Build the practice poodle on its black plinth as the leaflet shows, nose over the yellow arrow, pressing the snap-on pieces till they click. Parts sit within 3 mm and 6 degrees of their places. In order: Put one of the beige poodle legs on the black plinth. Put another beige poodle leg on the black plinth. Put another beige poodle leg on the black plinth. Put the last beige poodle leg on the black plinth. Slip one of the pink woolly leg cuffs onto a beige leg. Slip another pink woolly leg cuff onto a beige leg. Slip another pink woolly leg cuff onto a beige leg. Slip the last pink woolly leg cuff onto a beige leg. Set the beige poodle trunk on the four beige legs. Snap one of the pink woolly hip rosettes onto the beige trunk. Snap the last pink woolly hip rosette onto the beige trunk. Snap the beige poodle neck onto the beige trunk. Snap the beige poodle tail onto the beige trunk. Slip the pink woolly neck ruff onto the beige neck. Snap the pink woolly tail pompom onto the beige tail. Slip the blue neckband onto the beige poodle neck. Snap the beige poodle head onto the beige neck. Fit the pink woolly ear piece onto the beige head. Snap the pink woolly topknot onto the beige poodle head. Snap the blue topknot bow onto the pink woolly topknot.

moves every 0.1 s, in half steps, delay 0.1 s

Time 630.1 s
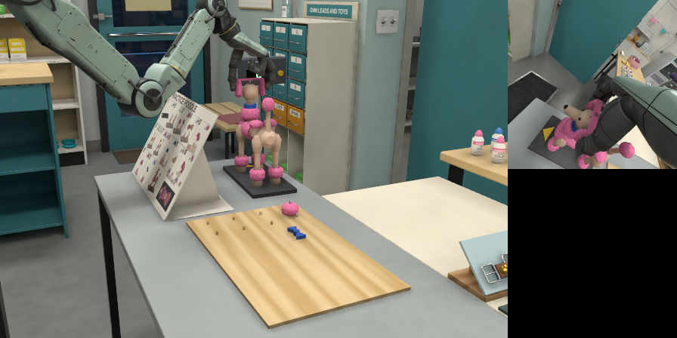C518 R504567646500600500594500535087t520502649i531609650m508608650r486551567e433564582

R500512500
R500510500
hold
hold
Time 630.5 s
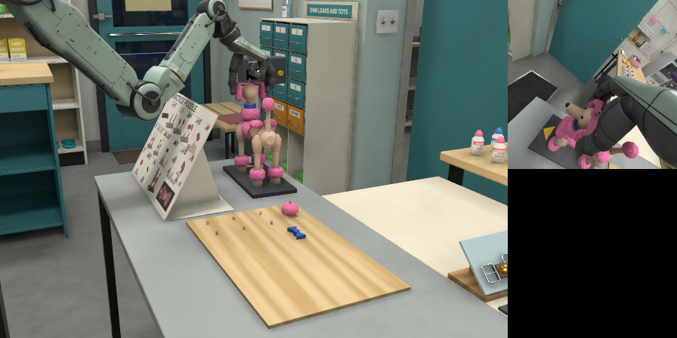C518 R504569646500600500594500535087t520502649i531609650m508608650r486551567e432565581

Rt500509501i500496500m500495500r500501500
R500498500t500503500i500499500m500498500r500501500
Rt500499500i500501500m500501500r500499500
Rr500499500
Ri500501500m500501500
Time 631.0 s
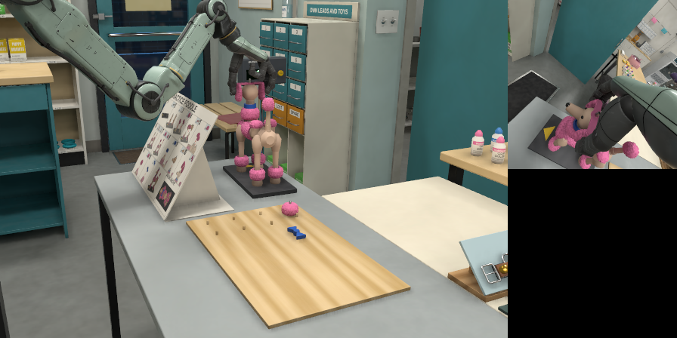C518 R503569646500600500594500535089t520501649i531609650m508608650r486552567e432565581

Rt500499500i500501500m500501500
Rt500497500i500503500m500503500
R500492500t500494500i500507500m500508500r500499504
R500480500t500493500i500508500m500509500r500499506
R499466498t500496500m500507500r501498509
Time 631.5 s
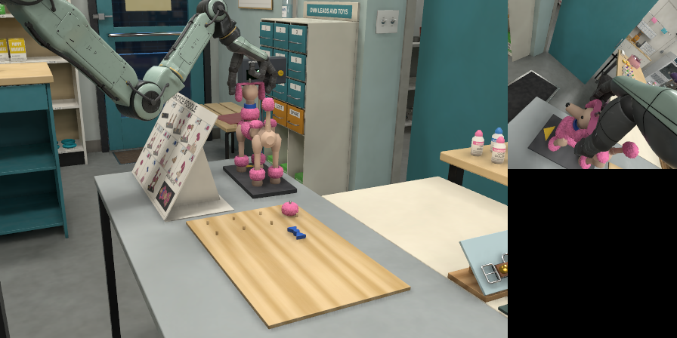C518 R503569646500600500594500535097t520497649i531613650m508612650r486550568e432565581

R499456498
R500456500r500499506
R500466500
R500480500
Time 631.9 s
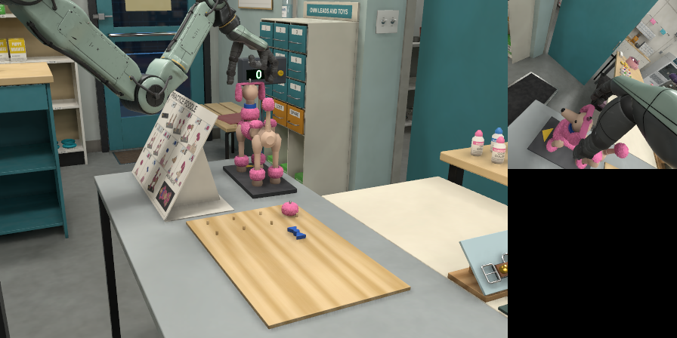C518 R503560646500600500594500535107t520493648i531619650m508619650r487548577e435561584

Rr500500501
R500498500
hold
hold
R503486492t500504500i500497500m500496500
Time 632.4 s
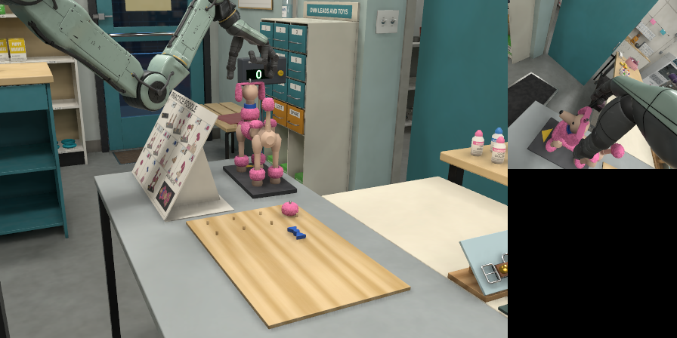C518 R503557646500600500594500535107t520493649i531619650m508619650r486548579e435560585

R507474477500498500500t500508500i500493500m500493500
R514478450500494500500t500510500i500490500m500490500
R524490421500490500500t500511500i500490500m500489500
R532504400500488500500t500511500i500489500m500489500
